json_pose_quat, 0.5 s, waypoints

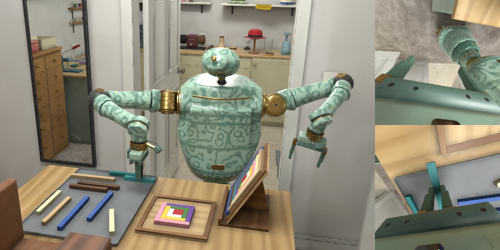R 404 -323 76, -1 -1 -100, 99 -13 -1, 16. L 259 361 111, -22 -15 -96, -21 -96 19, 110. Base. Camera 1842 -63 806, -94 -5 -33, -6 100 2
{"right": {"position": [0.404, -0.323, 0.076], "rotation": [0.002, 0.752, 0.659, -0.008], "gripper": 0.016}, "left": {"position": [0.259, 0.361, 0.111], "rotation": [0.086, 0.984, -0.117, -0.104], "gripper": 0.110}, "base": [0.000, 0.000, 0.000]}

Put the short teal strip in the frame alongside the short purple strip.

{"right": {"position": [0.488, -0.195, 0.075], "rotation": [-0.001, 0.755, 0.656, -0.004], "gripper": 0.009}, "left": {"rotation": [0.087, 0.984, -0.117, -0.104]}}
